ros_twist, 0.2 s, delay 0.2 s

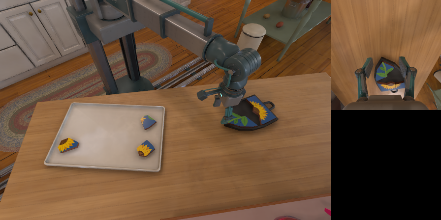R 853 0 90, 0 1 -100, -89 46 0, 67. Camera 1006 -381 627, -45 35 -82, 62 78 -1

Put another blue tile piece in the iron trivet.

twist: {linear: {x: -0.179, y: -0.220, z: 0.001}, angular: {x: 0.02, y: -0.01, z: 0.54}}
gripper: {position: 0.067}
